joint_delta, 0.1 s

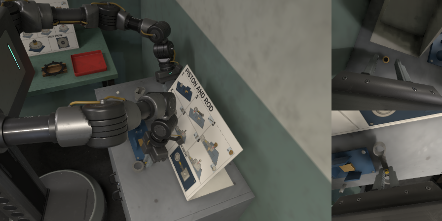R joints 94 2 -126 63 -72 31 -50, 551 -142 46, -28 -9 -96, 33 -95 0, 13. L joints 77 28 -82 59 -63 8 -130, 681 199 58, 18 -45 -87, -93 -36 0, 46. Torso joints 827. Camera 537 -639 898, 9 66 -75, 99 -9 4

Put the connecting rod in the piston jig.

R503507512510495492528487 L500501500501500499501500
